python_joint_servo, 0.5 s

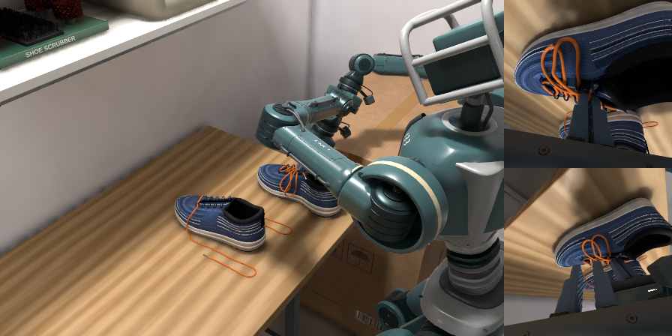R joints 83 55 -79 103 110 -66 -29, 476 -140 172, 8 60 -80, -96 26 10, 14. L joints 99 -1 -105 86 85 -98 144, 452 -3 116, 24 40 -89, -85 52 1, 2. Torso joints 371. Base. Camera -278 889 919, 59 -56 -57, -70 -71 -3
right.servo_j([1.455, 0.960, -1.386, 1.796, 1.919, -1.147, -0.512])
right.gripper.move(0.014)
left.servo_j([1.735, -0.023, -1.837, 1.503, 1.480, -1.711, 2.516])
left.gripper.move(0.002)
torso.move(0.371)
base.move(0.000, 0.000, 0.000)

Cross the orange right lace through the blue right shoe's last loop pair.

right.servo_j([1.456, 0.958, -1.387, 1.796, 1.919, -1.148, -0.511])
left.servo_j([1.731, -0.006, -1.810, 1.513, 1.505, -1.695, 2.532])
